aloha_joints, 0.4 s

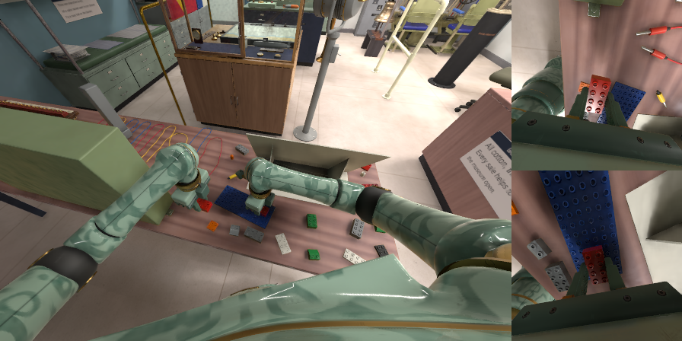R joints 42 24 -64 101 84 -119 54, 389 -93 41, 0 0 -100, 76 -65 0, 30. L joints 44 20 -53 102 98 -140 -12, 421 101 105, -1 0 -100, 83 -56 -1, 30. Torso joints 385. Base. Camera 124 -17 615, 60 -14 -79, -23 -97 0
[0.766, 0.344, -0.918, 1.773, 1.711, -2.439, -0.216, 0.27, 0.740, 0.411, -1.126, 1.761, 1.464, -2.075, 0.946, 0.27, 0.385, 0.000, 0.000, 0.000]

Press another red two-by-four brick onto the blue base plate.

[0.766, 0.345, -0.918, 1.773, 1.711, -2.439, -0.215, 0.00, 0.713, 0.398, -1.111, 1.738, 1.425, -2.059, 0.914, 0.19, 0.385, 0.000, 0.000, 0.000]
